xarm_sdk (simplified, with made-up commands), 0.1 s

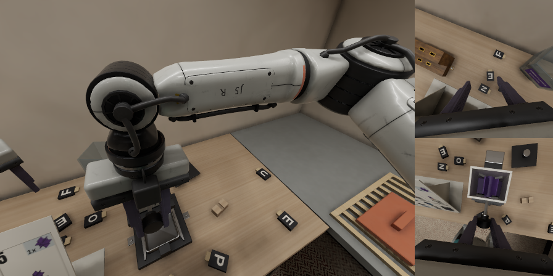R 326 61 239, -2 9 -100, 27 -96 -10, 36. L 474 425 198, 20 22 -95, 74 -67 0, 78. Base. Camera 156 -16 562, 79 -15 -59, -19 -98 0
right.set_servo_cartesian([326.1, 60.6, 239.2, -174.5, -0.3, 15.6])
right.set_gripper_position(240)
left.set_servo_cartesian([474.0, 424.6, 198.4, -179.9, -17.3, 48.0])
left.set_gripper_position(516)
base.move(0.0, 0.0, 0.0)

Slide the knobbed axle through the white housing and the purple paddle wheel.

right.set_servo_cartesian([331.6, 62.7, 239.2, -174.5, -0.3, 15.5])
right.set_gripper_position(0)
left.set_servo_cartesian([474.1, 424.5, 198.4, -179.9, -17.3, 48.0])
base.move(-0.1, 0.0, 0.0)
